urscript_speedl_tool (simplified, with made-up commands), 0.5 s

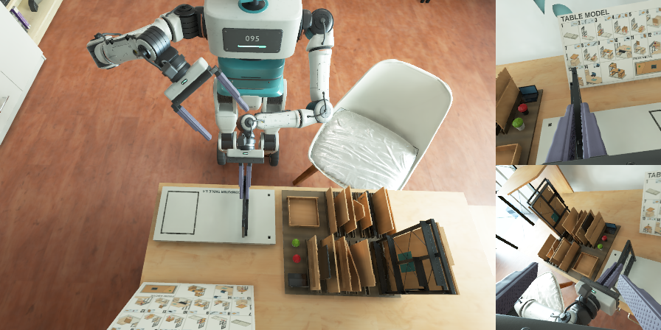R -53 606 434, 64 66 -39, -77 55 -33, 128. L 2 894 318, -2 50 -86, -100 1 3, 10. Base. Camera 1108, 1 90 44, 100 -2 0

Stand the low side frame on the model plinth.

right: speedl(in_tool([0.000, 0.000, 0.000, 0.00, 0.00, 0.00]), a=5)
right: rq_move(0)
left: speedl(in_tool([-0.021, 0.000, 0.012, 0.00, 0.00, 0.00]), a=5)
left: rq_move(255)
set_base([0.000, 0.000, 0.000])
